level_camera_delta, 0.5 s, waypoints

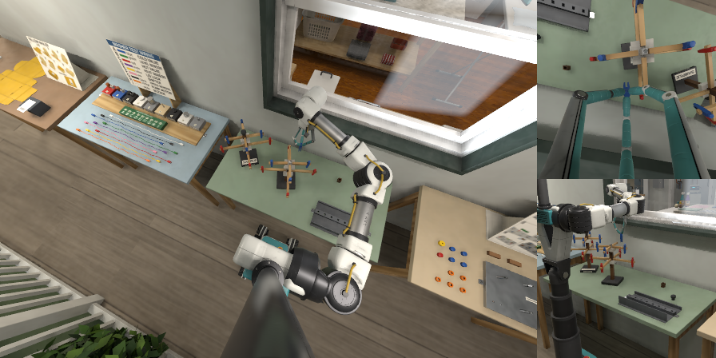R 176 825 548, -1 100 -5, -77 2 64, 8, tips 0 -10 199, 10 6 200, -8 5 199. Base. Camera 1180, 0 92 38, 100 0 0

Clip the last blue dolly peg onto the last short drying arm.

R442500532501481501492t500508497i484492493m515493494
